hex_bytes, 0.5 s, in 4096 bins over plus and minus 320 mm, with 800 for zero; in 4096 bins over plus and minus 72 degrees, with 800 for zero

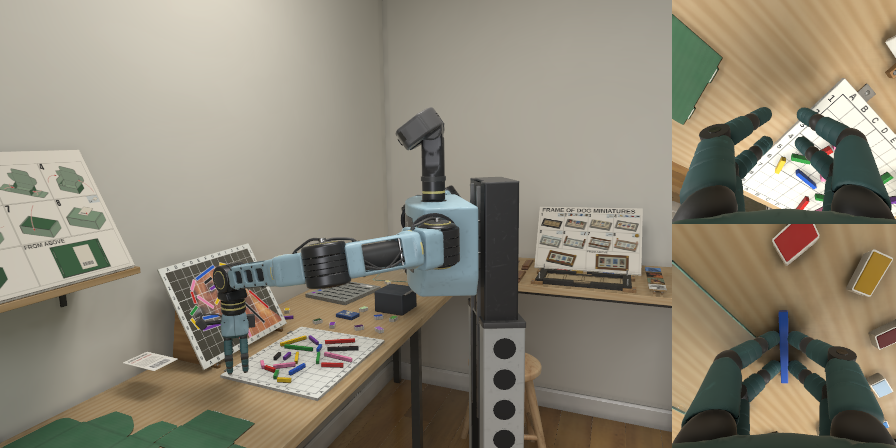R 318 569 2073, 0 100 0, 47 0 -88, 7, tips 19 -12 132, 19 12 131, -19 12 131, -19 -11 131. L -265 517 1177, 0 100 0, -20 0 98, 25, tips 19 21 131, 19 -21 131, -19 -21 131, -19 21 131. Base. Camera 585, -1 15 99, 100 4 0

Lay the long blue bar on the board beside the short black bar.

63089A6D180080579CFFF8008177F48007CC7E98007DA7EC8008297EC800800800800800800C5D800800800800800800800800800800800800800800800
